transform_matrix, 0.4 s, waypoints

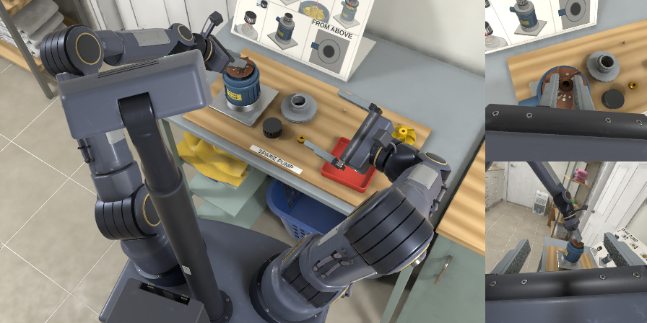R 331 -140 362, 37 92 -7, 85 -31 42, 110. L 599 167 181, 56 -44 -70, -62 -79 0, 21. Camera -342 -284 1244, 50 26 -83, 35 -93 -8
right matrix: -0.366 0.852 0.374 0.331 0.217 -0.313 0.925 -0.140 0.905 0.419 -0.070 0.362; gripper: 0.110
left matrix: 0.550 -0.619 0.561 0.599 -0.432 -0.786 -0.443 0.167 0.714 0.001 -0.700 0.181; gripper: 0.021

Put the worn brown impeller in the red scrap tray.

right matrix: -0.366 0.852 0.375 0.331 0.217 -0.314 0.924 -0.141 0.905 0.419 -0.070 0.361
left matrix: 0.554 -0.618 0.558 0.582 -0.432 -0.786 -0.443 0.121 0.712 0.004 -0.702 0.208; gripper: 0.000
